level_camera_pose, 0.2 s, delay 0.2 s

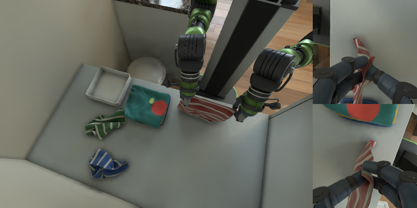R 86 621 275, 0 100 3, 0 -3 100, 0, tips 0 -3 141, 12 5 144, -12 6 145. L 281 617 206, 1 100 4, -28 4 -96, 0, tips 0 6 146, 12 -4 146, -12 -3 147. Base. Camera 831, -5 93 37, 100 5 0
R521655319500600503500497600000t500500500i500500500m500500500 L570654302501600504472504404000t500500500i500500500m500500500 B500500500

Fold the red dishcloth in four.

R518663309500600507502493600000t500517490i500484492m500483491 L567662291502600507472507404000t500469479i500524487m500523487
